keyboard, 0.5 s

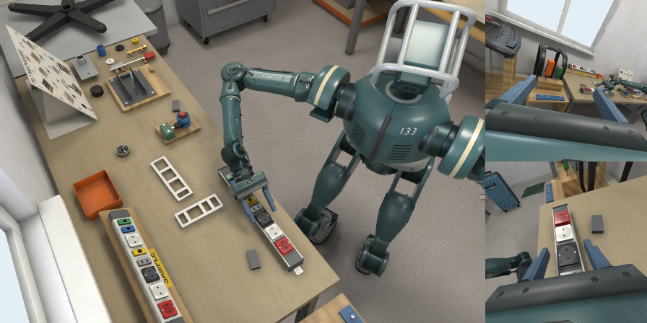R 41 1067 637, 43 55 -72, -86 1 -51, 66. L 631 856 349, -98 7 -20, -21 -15 97, 110. Base. Camera 1893, -2 78 62, 100 2 0

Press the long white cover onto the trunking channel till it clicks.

R> a32 r19 w13 i2 e17 j1 z12
